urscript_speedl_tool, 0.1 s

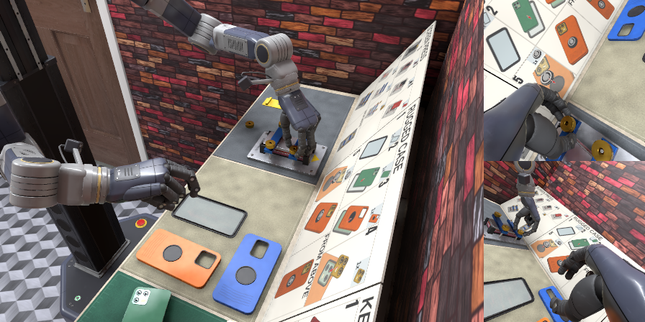R -131 493 468, 50 85 15, 81 -53 24, 37, tips 15 20 125, 24 73 125, 6 73 125, -10 40 66, -21 39 59. L 111 569 698, -1 100 1, -56 -1 83, 27, tips 14 -26 124, 23 -68 125, 5 -67 125, -10 -43 56, -22 -42 51. Base. Camera 635, -2 66 75, 100 3 0

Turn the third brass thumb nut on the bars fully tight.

speedl(in_tool([0.000, 0.000, 0.000, 0.00, 0.00, 0.00]), a=5) # right
rq_move(156) # right
set_thumb([0.000, 0.000, 0.000]) # right
set_index([0.000, 0.000, 0.000]) # right
set_middle([0.000, 0.000, 0.000]) # right
set_ring([0.000, 0.000, 0.000]) # right
set_little([0.000, 0.000, 0.000]) # right
speedl(in_tool([-0.001, -0.004, 0.002, -0.01, -0.01, -1.90]), a=5) # left
rq_move(166) # left
set_thumb([0.000, 0.000, 0.000]) # left
set_index([0.000, 0.000, 0.000]) # left
set_middle([0.000, 0.000, 0.000]) # left
set_ring([0.000, 0.006, 0.017]) # left
set_little([0.005, 0.015, 0.012]) # left
set_base([0.000, 0.000, 0.00])
